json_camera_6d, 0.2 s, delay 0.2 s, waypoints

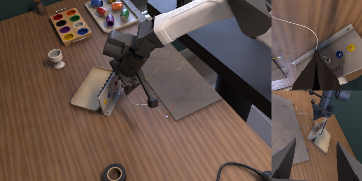R 86 -346 1009, -26 90 -35, -85 -38 -36, 75. L -28 7 933, -32 39 86, -81 36 -46, 0. Camera 1547, -10 -66 -75
{"right": {"position": [0.086, -0.346, 1.009], "rotation": [0.454, -0.204, -0.867, -0.853, -0.381, -0.357], "gripper": 0.075}, "left": {"position": [-0.028, 0.007, 0.933], "rotation": [0.488, 0.850, -0.201, -0.813, 0.357, -0.461], "gripper": 0.000}}

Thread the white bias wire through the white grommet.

{"right": {"position": [0.086, -0.347, 1.009], "rotation": [0.453, -0.203, -0.868, -0.853, -0.381, -0.356], "gripper": 0.075}, "left": {"position": [-0.032, 0.006, 0.931], "rotation": [0.483, 0.854, -0.196, -0.811, 0.352, -0.467], "gripper": 0.000}}
